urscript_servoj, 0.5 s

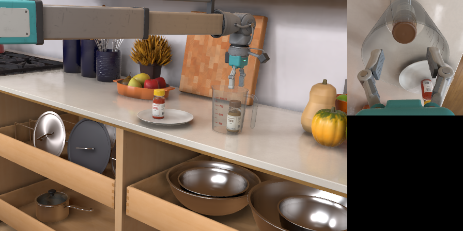R joints -73 257 243 0 -90 73, 332 939 159, 1 0 -100, 0 -100 0, 51. Torso joints 769. Camera 1005 -261 417, -59 77 -26, 78 62 5
servoj([-1.2801, 0.257, 0.243, -0.0067, -1.5666, 1.2809])
rq_move(70)
set_torso([0.769])

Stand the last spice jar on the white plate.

set_torso([0.712])
